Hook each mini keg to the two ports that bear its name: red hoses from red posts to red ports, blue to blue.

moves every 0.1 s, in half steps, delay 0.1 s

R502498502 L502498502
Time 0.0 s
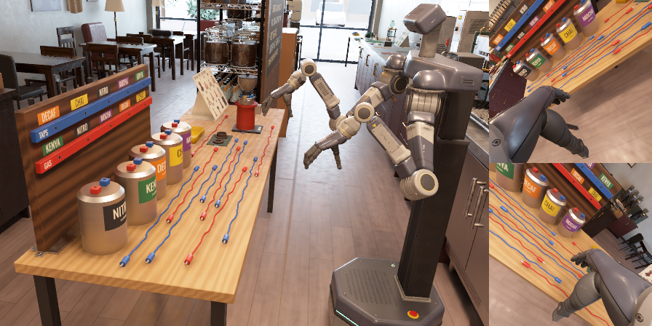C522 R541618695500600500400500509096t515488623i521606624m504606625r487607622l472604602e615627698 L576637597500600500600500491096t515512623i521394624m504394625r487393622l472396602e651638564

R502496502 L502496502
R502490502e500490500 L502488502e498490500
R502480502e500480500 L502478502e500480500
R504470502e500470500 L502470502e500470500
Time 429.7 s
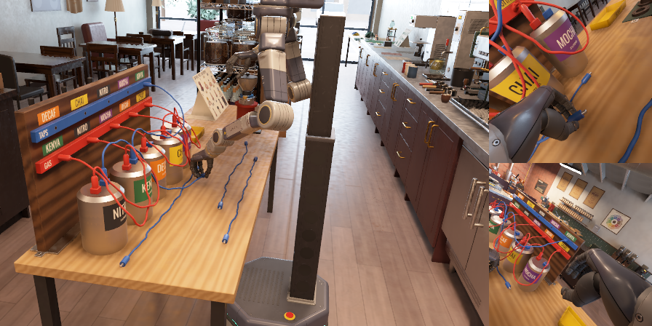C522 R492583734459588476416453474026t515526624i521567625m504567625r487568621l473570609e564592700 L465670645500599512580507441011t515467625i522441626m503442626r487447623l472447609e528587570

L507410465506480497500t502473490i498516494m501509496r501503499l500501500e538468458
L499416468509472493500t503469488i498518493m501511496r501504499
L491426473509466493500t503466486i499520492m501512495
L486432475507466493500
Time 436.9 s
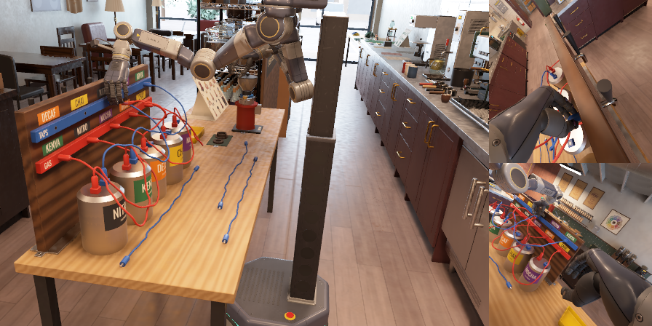C522 R493583734458588476416453474026t515526624i521567625m504567625r487568621l473570609e564592701 L387590615497599515507485599010t514466625i521441627m503442628r487449622l472451609e464559634

hold
L476498504501500506500
L486498501500500504500
L494498501500500502500
L502498498500500500500t508449469i498532484m502518490r501507497
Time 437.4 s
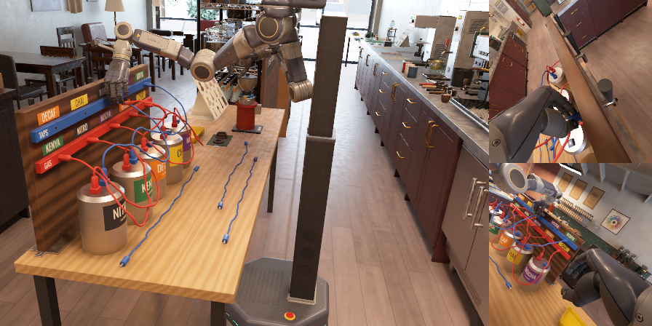C522 R493583734458588476416453474026t515526624i521567625m504567625r487568621l473570609e564592701 L387590615497599515507485599010t515466625i521441627m503442628r488449622l472451609e465560634

L502498500t505459479i498523490m502513493r500501498l499495501
L502498500t501485494i499503498m501500497r500491500l499488501
Lt500506499i498493498m500491498r500484500l500482500
Lt499509499i496491498m500491498r501486500
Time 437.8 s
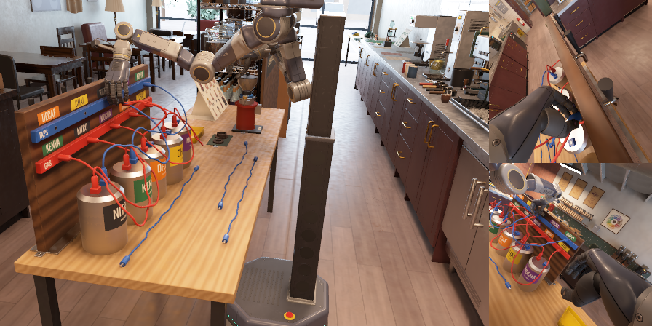C522 R492583734458588476416453474026t515526624i521567625m504567625r487568621l473570609e564592700 L388590615497599515507485599012t516466625i523439627m504440627r487444622l471443610e466561634

Li499493498m500492499r500490500l501494499
Li500496500m500497500r500497500l501495499
Lt500501500i500499500
L504496498i500501500m500501500l500497500
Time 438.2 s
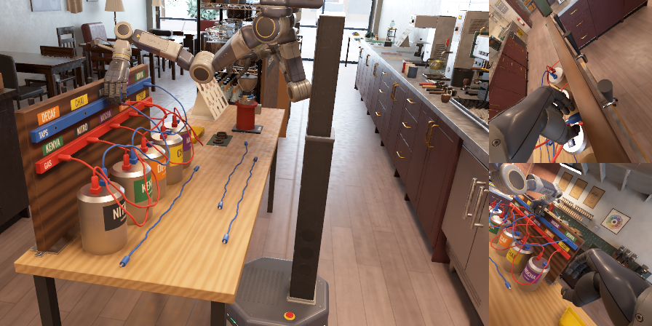C522 R492583734459588476416453474026t515526624i521567625m504567625r487568621l473570609e564592700 L387590615497599515507485599028t515475624i521431625m504432625r487432622l472432609e466561634

L506488497t500499500
L506476495
L507468493
L509464491
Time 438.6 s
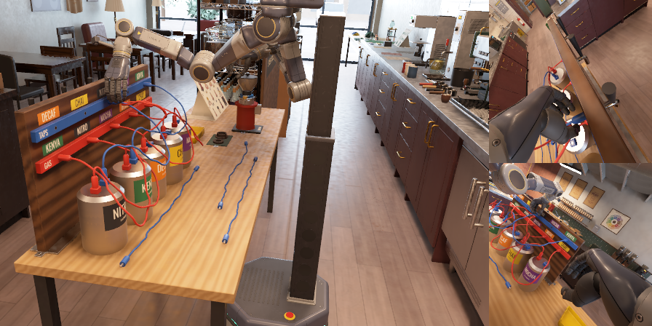C522 R492583734458588476416453474026t515526624i521567625m504567625r487568621l473570609e564592700 L388586614497599515507485599027t515474624i521432625m504433625r487432622l472430609e466560634

L505476493
L504492498
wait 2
Lt500496500i500503500m500504500r500505500l500504500
L504498498i500504500m500505500r500506500l500505500
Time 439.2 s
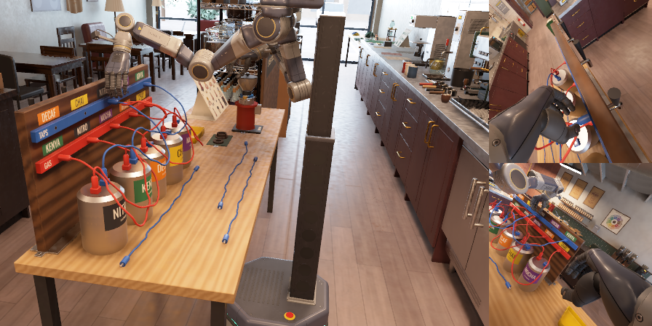C522 R492583734458588476416453474026t515526624i521567625m504567625r487568621l473570609e564592700 L389582613497599515507485599027t515474624i521432625m504433625r487432622l472430609e465559635

Lt500496500i500504500m500505500r500506500l500505500
L506498497t500503500i500498500m500497500r500496500l500497500
hold
Lt500503500
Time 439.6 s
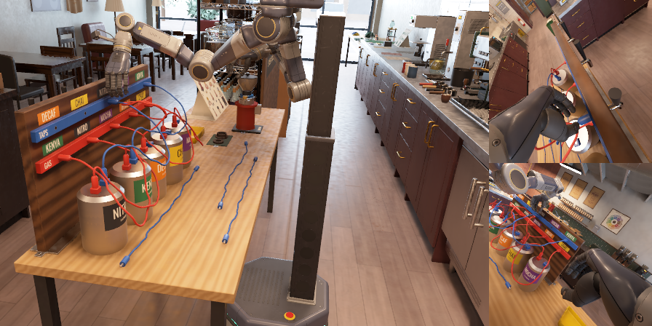C522 R492583734458588476416453474026t515526624i521567625m504567625r487568621l473570609e564592700 L389582613497599515507485599018t515470624i521436625m504437625r487438622l472435609e465560635

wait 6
L504498500
hold
hold
L502498498
L504494498
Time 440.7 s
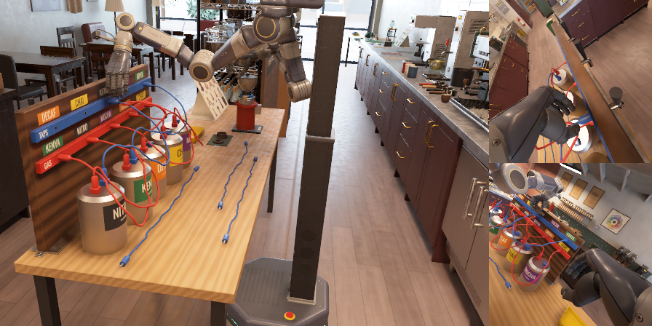C522 R492583734458588476416453474026t515526624i521567625m504567625r487568621l473570609e564592700 L390582613497599515507485599026t515474624i521433625m504433625r487432622l472430609e465560635

L513472493500502500500
L523450490498506502500e503496510
L539438490497514508500e518506524
L553438491495520512500e534518537
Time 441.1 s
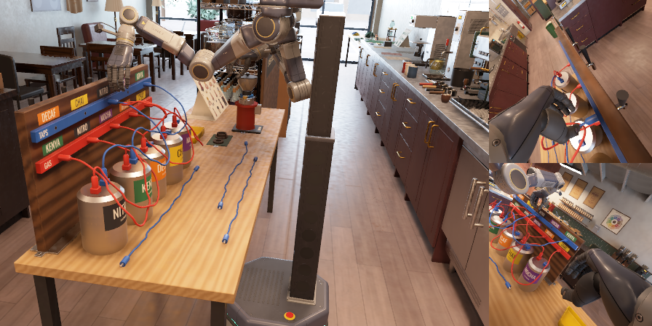C522 R492583734459588476416453474026t515526624i521567625m504567625r487568621l473570609e564592700 L392576612496599515509486599026t515474624i521433625m504433625r487432622l472430609e466559636

L562450494491526517500e546528542
L562462498488528519500e558536539
L562472500484530526500e568552520
L562482502483532530500
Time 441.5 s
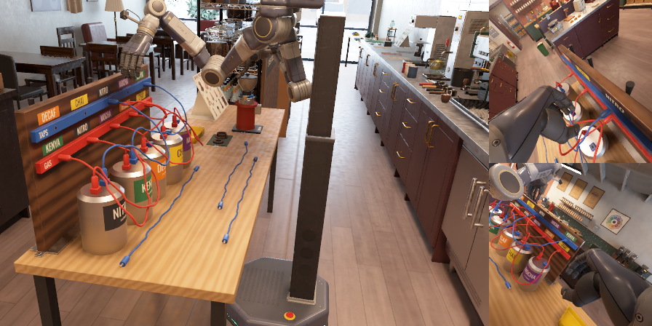C522 R492583734458588476416453474026t515526624i521567625m504567625r487568621l473570609e564592700 L405564611484598509532496595026t515474624i521433625m504433625r487432622l472430609e476566644

L570500516478534528500
L577518529476538526500
L582532541474540522500
L587542550473538516500
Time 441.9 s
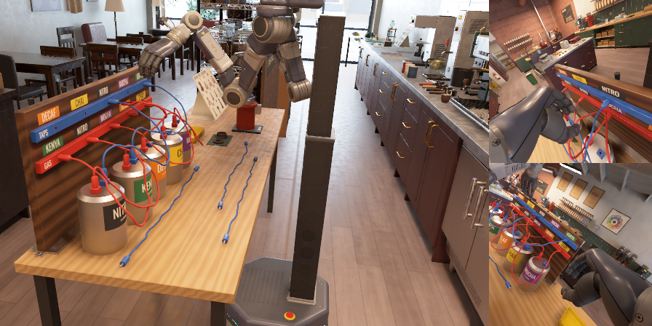C522 R492583734459588476416453474026t515526624i521567625m504567625r487568621l473570609e564592700 L420566616464593500555521580026t515474624i521433625m504433625r487432622l472430609e497584639

L589552556474538506500
L592558558476538496500
L590560560479536488500
L588562560484534479500
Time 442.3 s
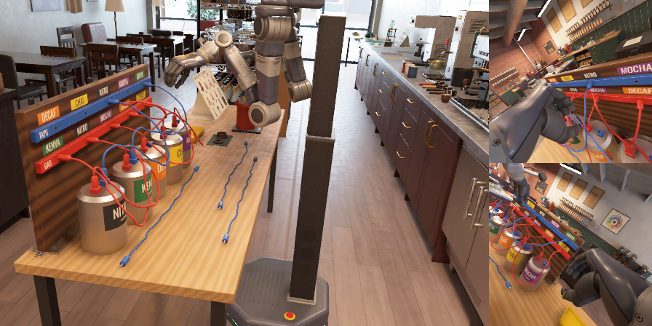C522 R492583734458588476416453474026t515526624i521567625m504567625r487568621l473570609e564592700 L438575627459591494573537558026t515474624i521433625m504433625r487432622l472430609e522596613

L578570561488532475500
L566582560489530473500
L552594560493528472500
L537600557498528476500
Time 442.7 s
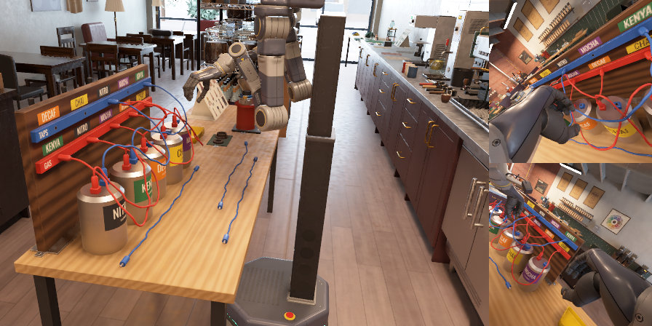C522 R492583734458588476416453474026t515526624i521567625m504567625r487568621l473570609e564592700 L457594642474596493591527530026t515474624i521433625m504433625r487432622l472430609e527595598

L533604555502526480500
L533606553503526484500
L535606551503528490500
L537604551505530493500
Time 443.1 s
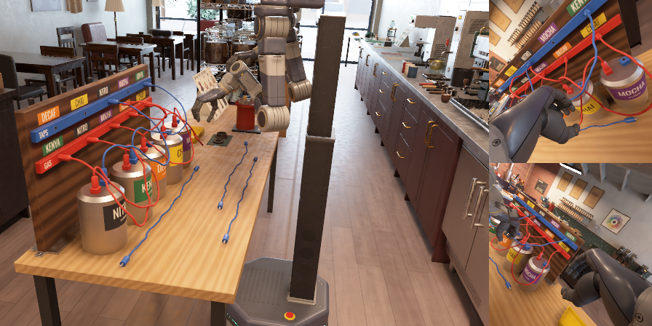C522 R492583734458588476416453474026t515526624i521567625m504567625r487568621l473570609e564592700 L464618655487599497599513510026t515474624i521433625m504433625r487432622l472430609e528594591

L539604551506530495500
L539606551504528498500
L532608547504524500500
L518608543506522499500
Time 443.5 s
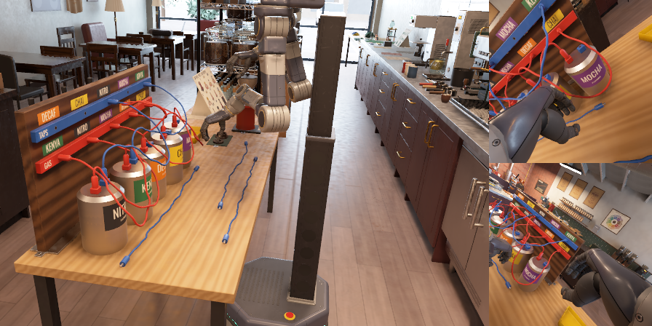C522 R492583734458588476416453474026t515526624i521567625m504567625r487568621l473570609e564592700 L472639665490599501599510491026t515474624i521433625m504433625r487432622l472430609e528593587

L487606531508514499500
L456596522508506497500
L425566517508500497500
L409536514508496495500
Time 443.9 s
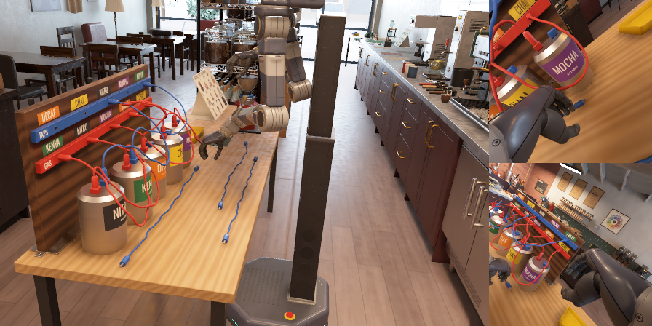C522 R492583734458588476416453474026t515526624i521567625m504567625r487568621l473570609e564592700 L468664673493599507598509480026t515474624i521433625m504433625r487432622l472430609e527595592

L425516511
L450504505502498500500
L476498500502498500500
hold
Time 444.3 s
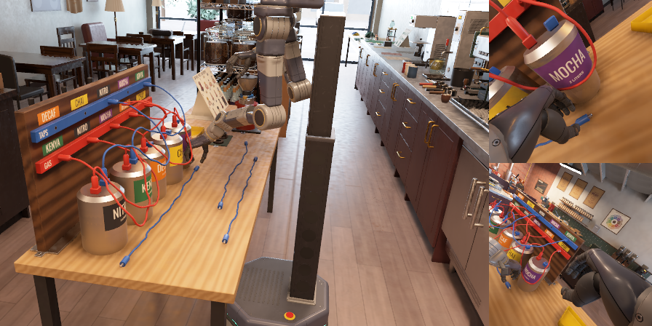C522 R492583734459588476416453474026t515526624i521567625m504567625r487568621l473570609e564592700 L455668676495599510598507482026t515474624i521433625m504433625r487432622l472430609e526596603

hold
hold
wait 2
L500498500
hold
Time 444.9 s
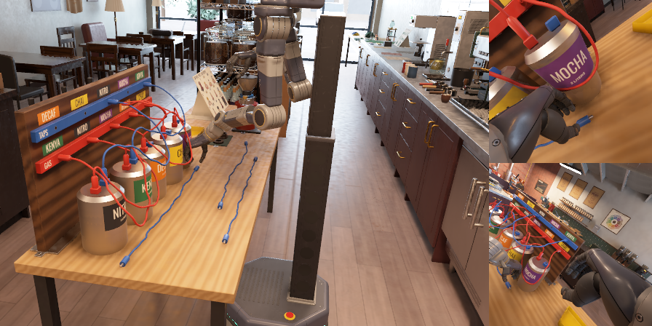C522 R492583734458588476416453474026t515526624i521567625m504567625r487568621l473570609e564592700 L454668676495599510598507483026t515474624i521433625m504433625r487432622l472430609e526596604

L500500498
L500500498
hold
hold
L502526500t500497500i500501500m500501500r500506500l500506500
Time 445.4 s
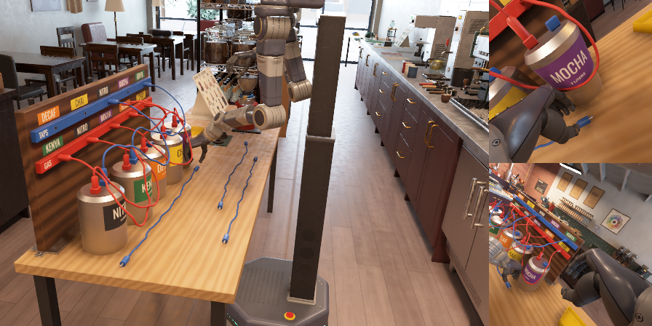C522 R492583734458588476416453474026t515526624i521567625m504567625r487568621l473570609e564592700 L453668676495599510598507483026t515474624i521433625m504433625r487432622l472430609e525596604

L502550500500502500500t501488497i500505499m500503499
L502544500t500496500i500502500m500501500
L502528500t501489497i500506499m500504499r500503500l501502500
L502518500t500502500i500500501m500501500
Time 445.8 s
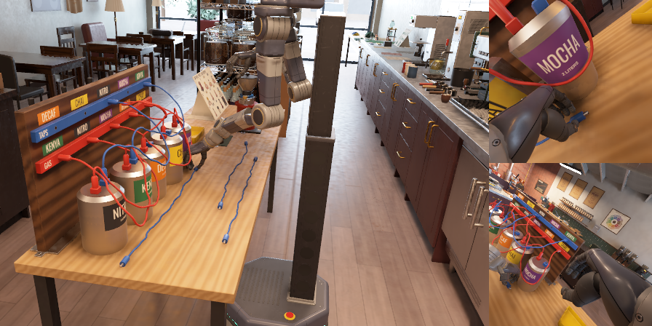C522 R492583734458588476416453474026t515526624i521567625m504567625r487568621l473570609e564592700 L453676676495599510598507482017t516467623i521436625m504435625r487438622l472436609e524596607

L502514498t499506501i500499500r500497500l500497500
Lt499508502i500498501m500499501l500496500
Li500499500
L502504498t500499501i500504500m500504500r500506500l500505500
